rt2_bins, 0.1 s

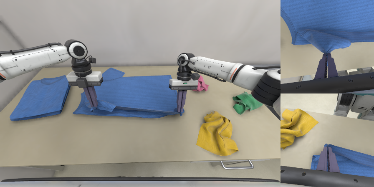R 445 -218 877, -52 -1 -85, -2 100 0, 4. L 441 234 935, -26 0 -97, 1 -100 -1, 4. Base. Head 0 50. Camera 147 0 1368, 64 0 -77, 0 -100 0

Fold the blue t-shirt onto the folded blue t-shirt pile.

0 121 127 126 128 135 128 252 116 128 125 128 134 128 252 128 128 128 128 128
